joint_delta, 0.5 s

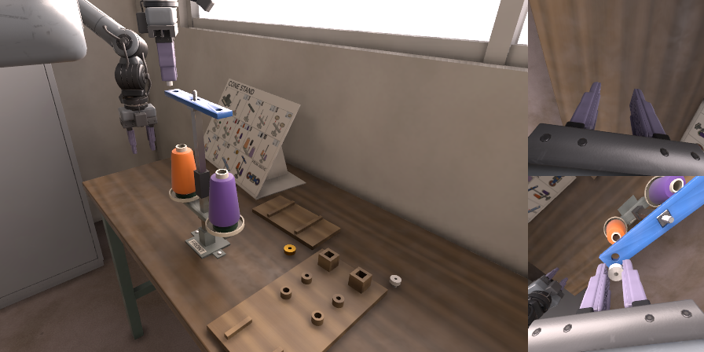R joints 118 -8 -100 112 -67 21 60, 276 103 391, 0 -1 -100, -46 -89 1, 21. L joints 81 76 -123 120 -53 -22 30, 282 383 131, 0 0 -100, 99 -13 0, 42. Torso joints 513. Base. Camera -9 -593 528, 54 70 -46, 80 -61 1

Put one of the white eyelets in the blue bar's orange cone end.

R492501493501504490497479 L500500500500501500500500 B500500500
